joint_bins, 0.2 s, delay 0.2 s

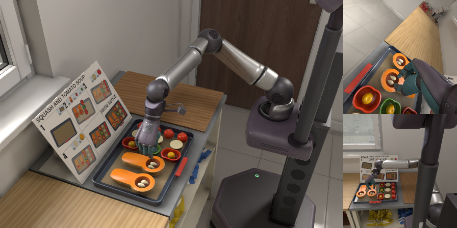R joints -1 62 77 81 -52 55 -16, 440 426 94, 0 -14 -99, 1 99 -14, 8, tips 15 31 125, 16 63 126, 7 44 74, -10 40 66, -22 39 60. Torso joints 557. Base. Camera 33 1331 1080, 27 -73 -63, -93 -36 1

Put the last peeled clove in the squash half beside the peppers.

135 108 135 143 127 121 163 94 128 127 128 128 129 128 128 128 128 128 128 128 128 128 128 127 128 128 128
